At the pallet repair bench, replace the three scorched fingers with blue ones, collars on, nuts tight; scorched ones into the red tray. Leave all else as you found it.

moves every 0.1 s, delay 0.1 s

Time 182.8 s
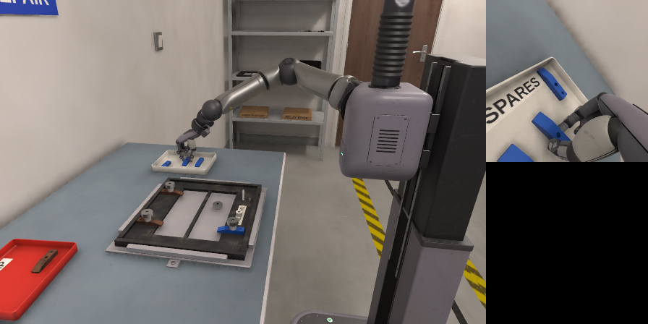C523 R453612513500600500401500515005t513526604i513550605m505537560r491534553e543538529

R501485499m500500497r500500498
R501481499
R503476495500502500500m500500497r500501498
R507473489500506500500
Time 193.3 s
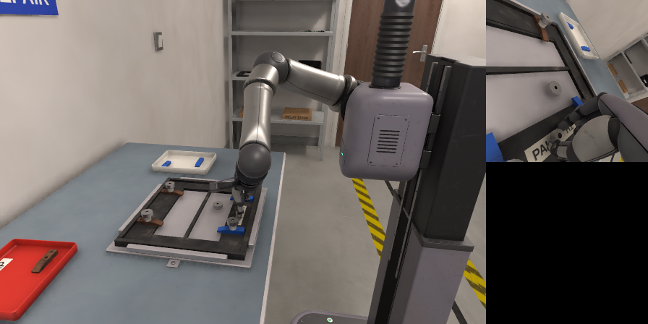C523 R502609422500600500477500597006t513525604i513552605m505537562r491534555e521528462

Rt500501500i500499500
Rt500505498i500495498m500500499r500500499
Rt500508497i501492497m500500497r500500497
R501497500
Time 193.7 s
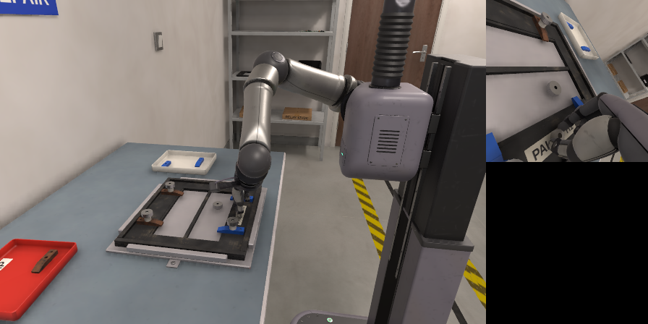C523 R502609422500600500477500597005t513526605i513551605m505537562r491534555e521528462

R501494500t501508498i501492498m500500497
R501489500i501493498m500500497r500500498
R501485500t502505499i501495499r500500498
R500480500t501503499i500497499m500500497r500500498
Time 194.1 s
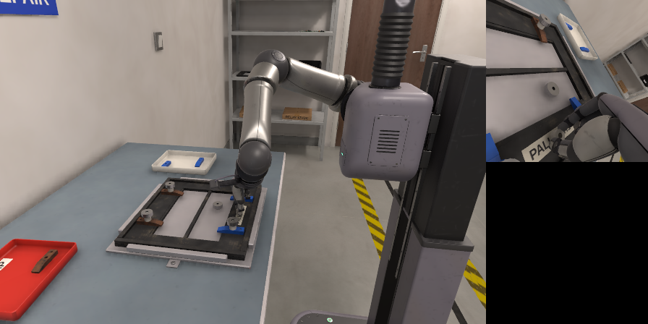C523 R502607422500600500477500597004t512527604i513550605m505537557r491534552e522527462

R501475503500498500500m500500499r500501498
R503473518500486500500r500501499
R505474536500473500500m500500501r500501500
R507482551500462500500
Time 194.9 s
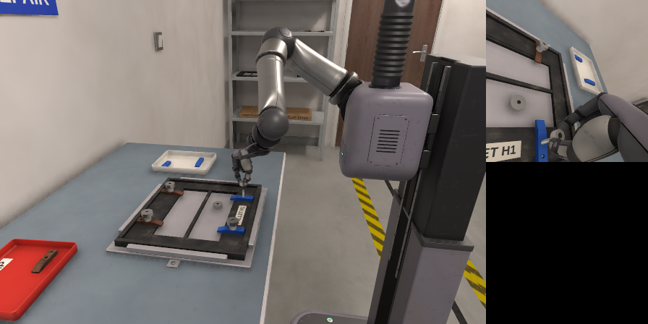C523 R504596441500600500436500577005t513527604i513551605m505537557r491535550e527514484

Rt501508498i501493497m500500498r500501498
Rt500505499i500495499
Rt500503499i500497499m500501500r501500500
R500501500m500500501r500499501
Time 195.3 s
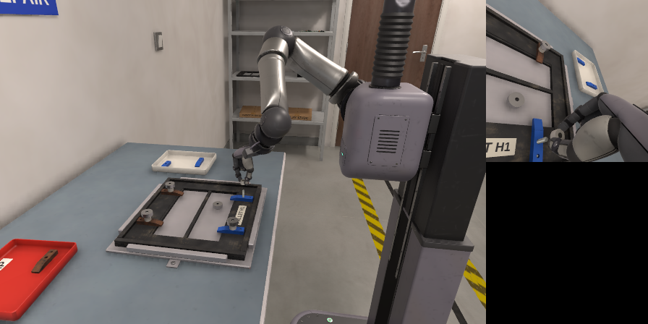C523 R504597441500600500433500574004t513527604i513551605m505537555r491536548e528513487

R500504500501500500500m500500502r500499502
R500507500
R500509500502500500500
R501509499
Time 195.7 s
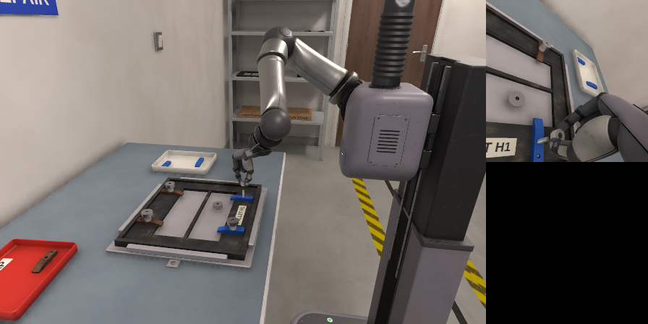C523 R504598442500600501433499574005t513527604i513551605m505537557r492535550e528514487

R501509499
R501507499
R500506500
R500505500
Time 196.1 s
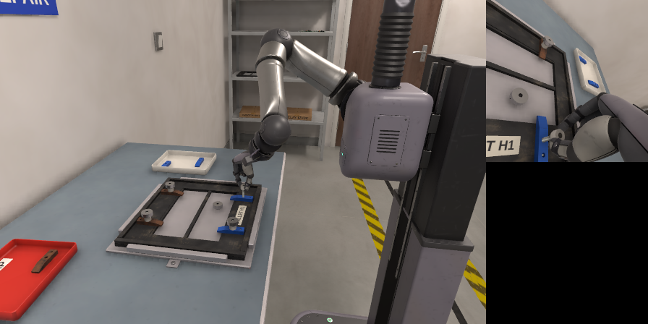C523 R504601441500600502433498575005t513527604i513551605m505537557r492535550e527515485

R500504500
hold
R501501499
hold
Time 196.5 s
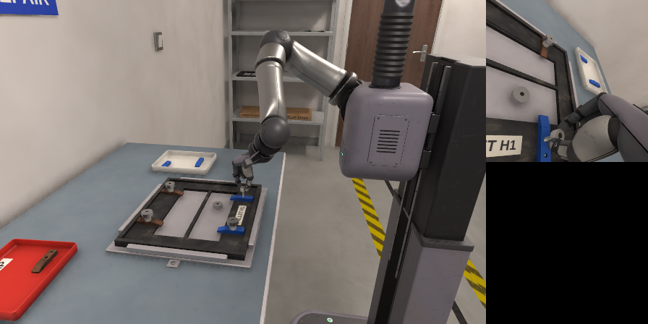C523 R504602442500600502433499575005t513526604i513551605m505537557r492535550e526516485

hold
hold
R500500500
R500502500
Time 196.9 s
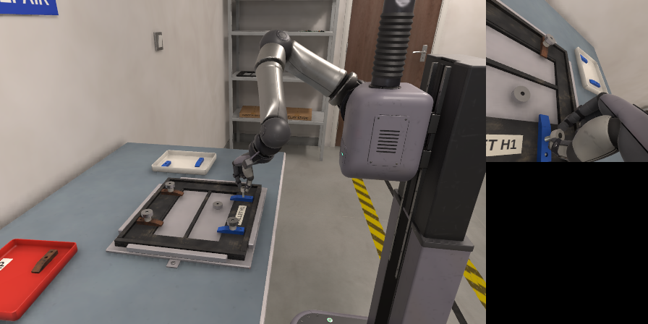C523 R504602441500600502433499575005t513527604i513551605m505537557r492535550e526516485

R500504500
R500506499
R500507499
R501507499
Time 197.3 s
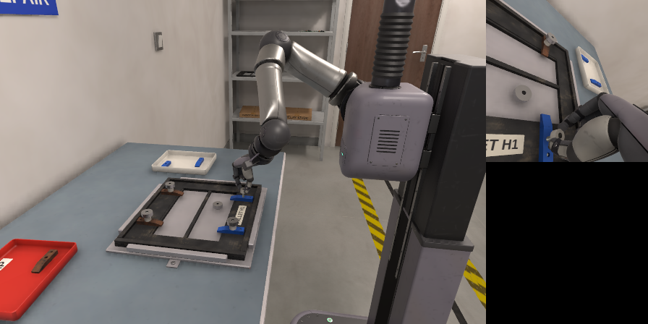C523 R504603441500600502433498574005t513526604i513551605m505537557r492535550e526517484

R501507500
R501507500
R500507500
hold
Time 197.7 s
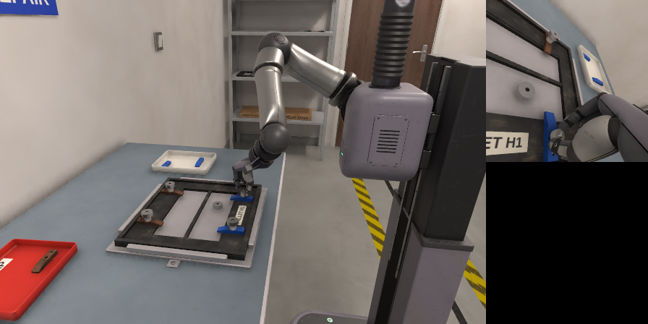C523 R504606441500600502433499575005t513526604i513551605m505537557r492535550e525518483

hold
hold
hold
Rt501502500i500498500
R501499500t500499500i500500501
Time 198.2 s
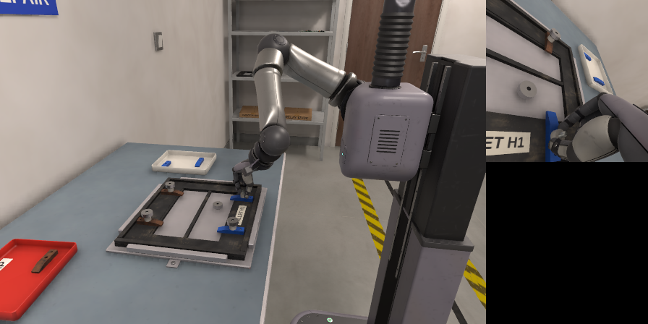C523 R504607442500600502433498575005t513526604i513551605m505537557r492535550e524519483

Rt500498500i500502500
R500498500t500497500i500503500
R500497499t500496500i500504499
R500494499t500492500i500509500m500500501r500500501
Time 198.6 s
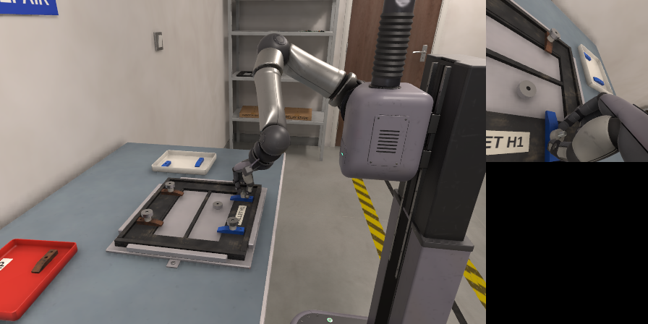C523 R504606442500600502433499574008t513524604i513553605m505537557r492535550e525518483

R500491499t500493500i499509500m500500502r500499503
R500487500t500494500r500499504
R500483500i500503500m500500504
R498481499500498501500i500502500r500500502
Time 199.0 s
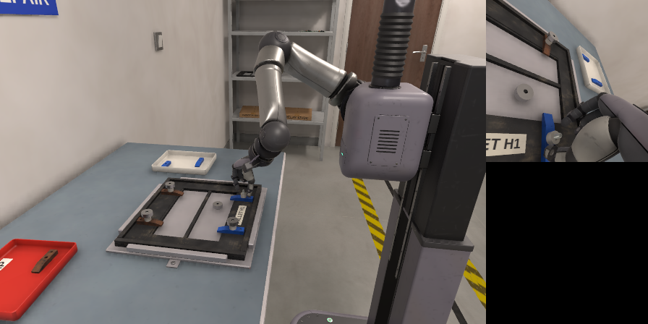C523 R504604441500600502433499574020t512517604i512562605m505537558r492534553e525517484

R484485492500486500500
R468493485499473500500m500500501
R454503479499462499500
R451511478499460499500
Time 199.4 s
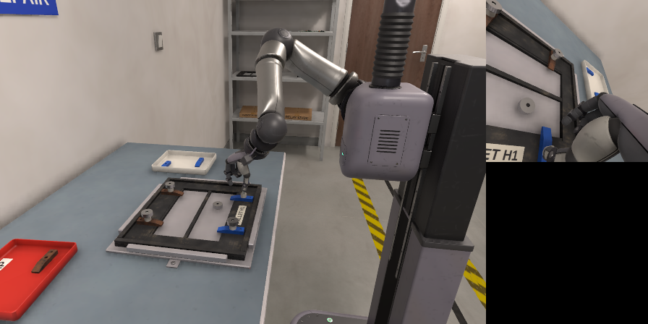C523 R499600439500600501422499563022t512515604i513563605m505537562r492534555e527515486

R463512483499469500500m500500501
R479511490
hold
R498503498
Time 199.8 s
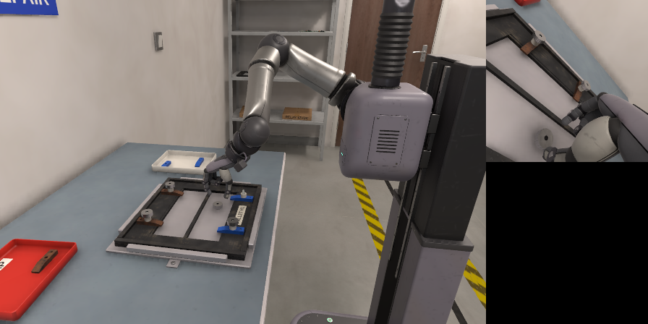C523 R487603434500600500406500535022t512515604i513564605m505537563r492534555e525519488

R500501499500499500500
hold
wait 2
R501505500
R502510501
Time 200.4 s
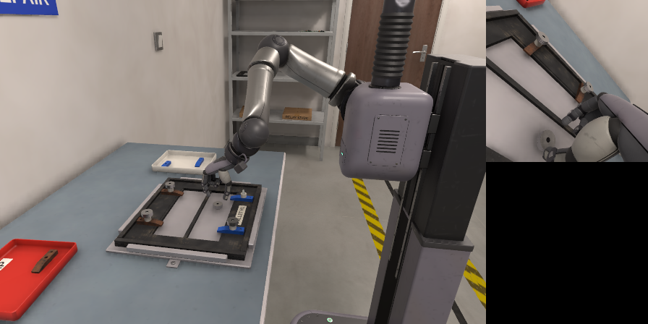C523 R487604434500600500406500534022t512515604i513564605m505537563r492534555e525519488

R502515501
R501517501
R501515500
R500511500
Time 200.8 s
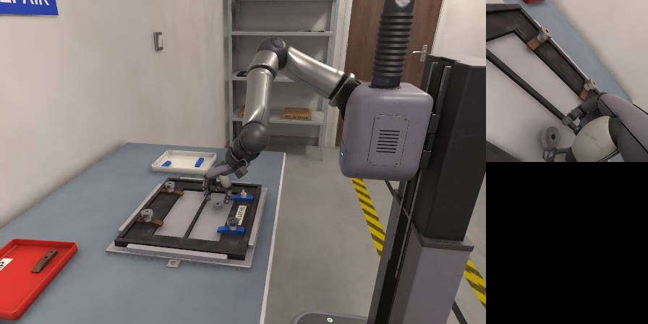C523 R487608434500600500406500534022t512515604i513564605m505537563r492534555e524521487

R500506500
hold
hold
hold
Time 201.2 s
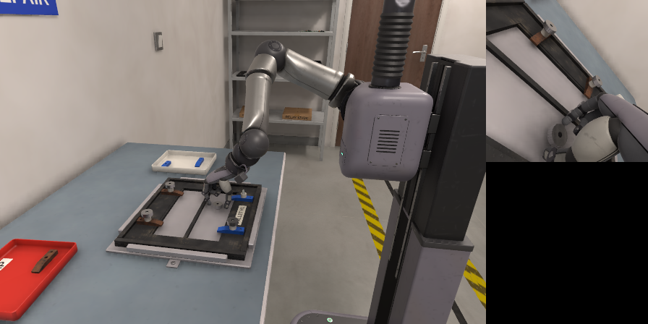C523 R487611434500600500406500534022t512515604i513564605m505537563r492534555e523523486

Rt500504500i500496500
Rt500505500
Ri500496500
Rt500504500i500496500
Rt500503500i500496500
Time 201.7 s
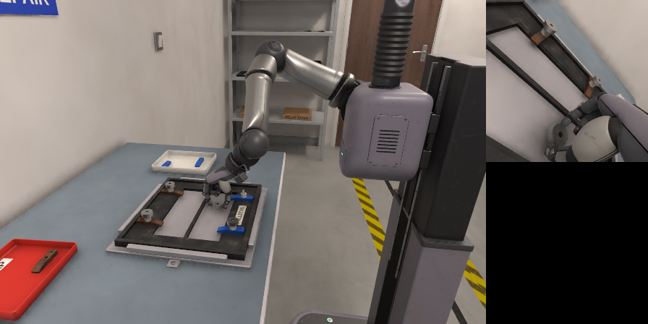C523 R487611434500600500406500534017t512519604i513560605m505537563r492534555e523523486

Rt500503500i500496500
Rt500504500i500496500
Rt500504500i500498500
Rt501505499i501495499m500500499
Rt501511497i502488497m500500497r500500498
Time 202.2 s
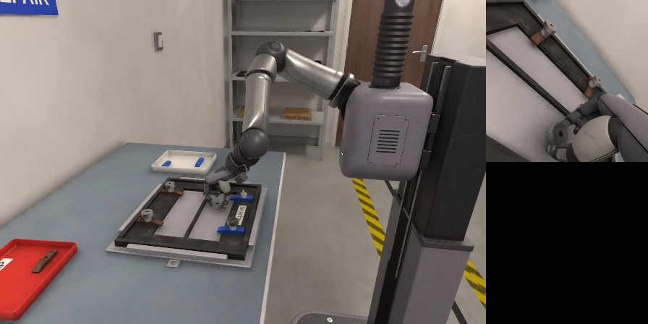C523 R487611434500600500406500534012t513522605i513556606m505537563r492534555e523523486

Rt502516495i503483494
R501497499t501515495m500500497r500500498
R501494499t501516495i502483494m500500497r500500498
R501489499t501517495r500500498
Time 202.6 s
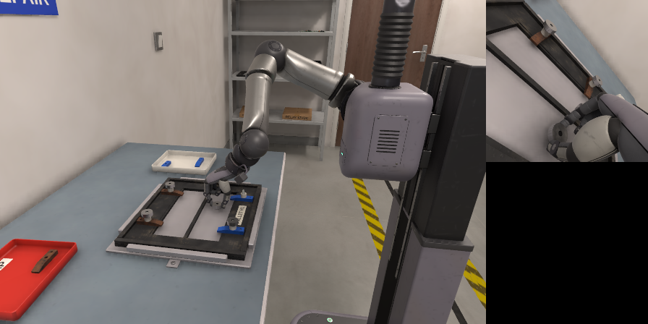C523 R487611434500600500406500534010t513523604i514555605m505537560r492534553e523523486

R500485499t502517495m500500497r500500498
R500479500
R503474501500497500500m500500498r500500498
R517469507500484500500m500500498r500500498
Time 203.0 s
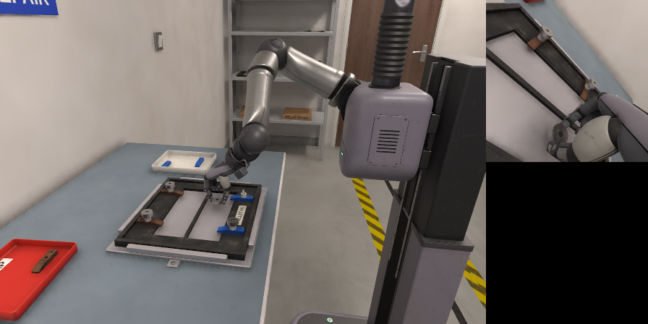C523 R487607434500600500406500534010t512523604i513554605m506537556r492534551e524520487

R533468514500467500500e530478549
R546476520500455500500m500500498r500501498e537484564
R550487521500451500500e539493566
R538495515500463500500
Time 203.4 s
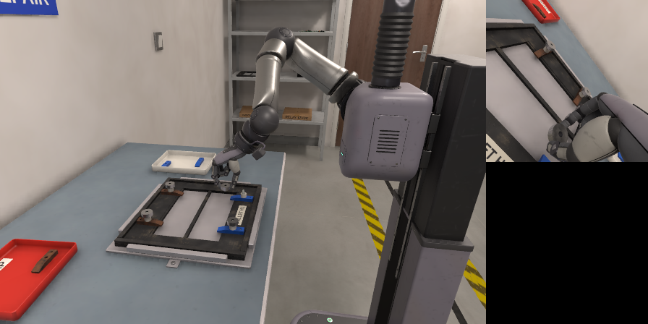C523 R495597438500600500400500508010t513523604i513554605m506537554r492534549e532514499

R522498507
Rm500501499r500501499
hold
R501500499
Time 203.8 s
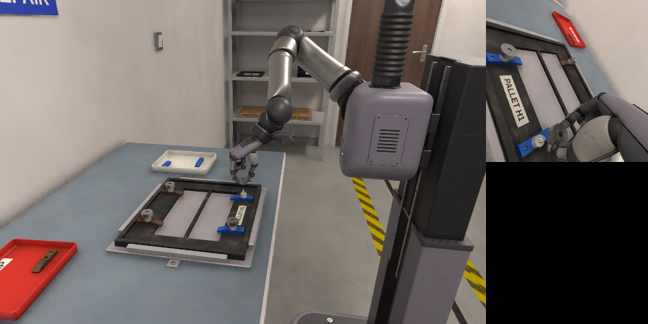C523 R504596442500600500403500476010t513523604i513554605m506537553r492535547e539514511

hold
R500502499
R500504499
R500507499
R500509499
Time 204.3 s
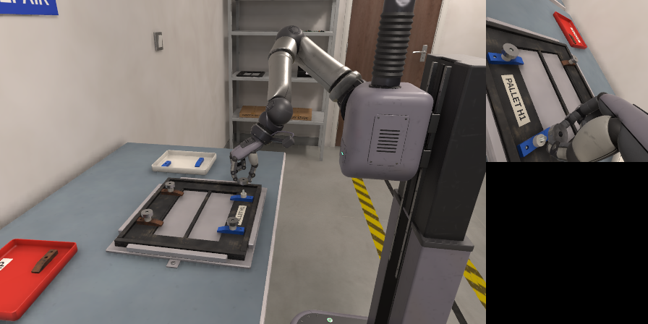C523 R504597442500600500403500476010t513523604i513554605m506538552r492536547e539514511

R500509499
R500508499
R501507499
R501506499
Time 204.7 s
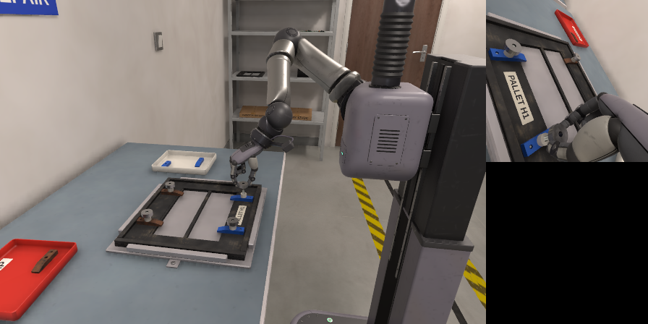C523 R504600442500600500403500476010t513523604i513554605m506538552r492536547e537515511

R501505499
R500504499
hold
hold
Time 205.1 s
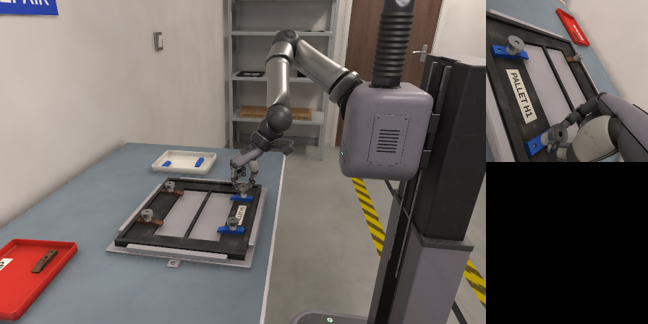C523 R504602441500600500403500476010t513523604i513554605m506538552r492536547e536516510

hold
hold
R501501500
R501503500
R500504500
